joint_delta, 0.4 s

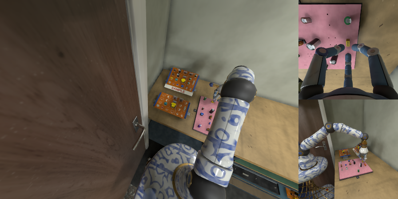R joints -4 53 -22 65 19 66 12, 643 -73 46, -1 0 -100, 87 -50 -1, 22, tips 0 -19 146, 17 9 147, -16 9 147. Torso joints 537. Base. Camera 6 183 678, 53 25 -81, 43 -90 0

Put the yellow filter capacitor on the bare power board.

R499512505514503474499501t500500500i500500500m500500500 B500500500
